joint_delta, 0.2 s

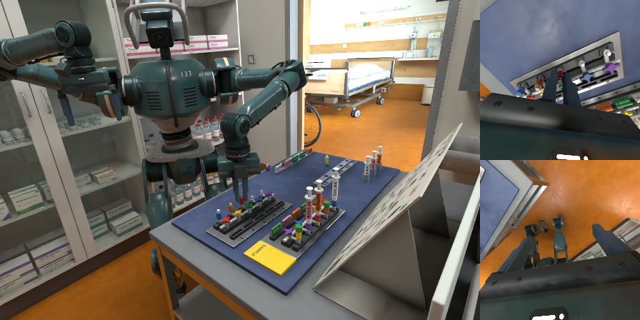R joints 131 52 -103 115 -59 98 -118, 361 -208 312, 0 0 -100, 0 -100 0, 110. L joints 97 32 -111 90 -84 73 51, 497 151 72, 0 1 -100, 10 100 1, 12. Torso joints 385. Base. Camera 1189 11 465, -91 19 -37, 23 97 -7

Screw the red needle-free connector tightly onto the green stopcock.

R500499500498501501499500 L498503502500502495221498 T499 B500500500
